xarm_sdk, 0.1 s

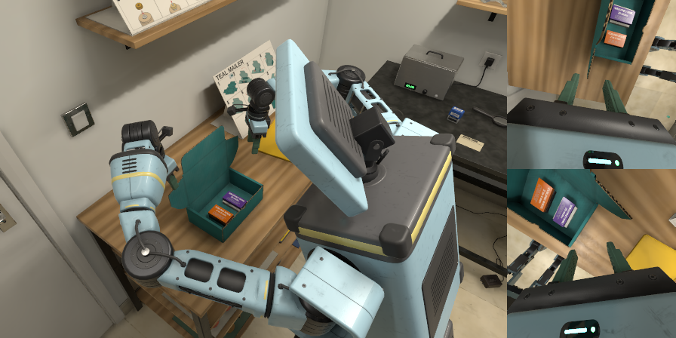R 522 -180 1007, 7 10 -99, 76 -65 -1, 55. L 593 146 1060, 0 -21 -98, -100 -1 0, 45. Base. Camera 1 549 1802, 40 -57 -72, -81 -58 1
right.set_servo_cartesian([521.9, -180.3, 1007.4, -179.2, -6.7, 49.0])
right.set_gripper_position(425)
left.set_servo_cartesian([593.1, 146.4, 1059.6, -179.9, -12.0, -89.4])
left.set_gripper_position(344)
base.move(0.0, 0.0, 0.0)

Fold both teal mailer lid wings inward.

right.set_servo_cartesian([530.4, -186.9, 1023.4, -178.9, -7.3, 58.5])
left.set_servo_cartesian([592.9, 146.5, 1059.4, -179.9, -12.0, -89.4])
base.move(0.0, -0.2, 0.0)
